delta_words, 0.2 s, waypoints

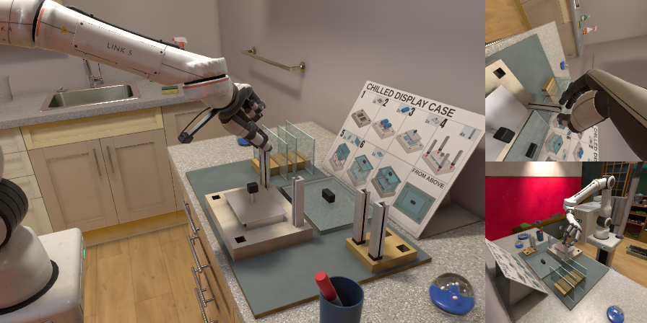R 28 346 858, 63 75 22, -30 -2 95, 21, tips 21 45 176, 34 87 178, 9 88 178, -14 60 80, -31 59 72. Base. Camera 1430, -2 42 91, 100 6 0

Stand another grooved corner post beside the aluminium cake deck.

R right 7 up 30 near 12 tipaway 2 cw 4 tipright 3 open 9t500495500i500505500m500504500r500497509l500499506 B500500500
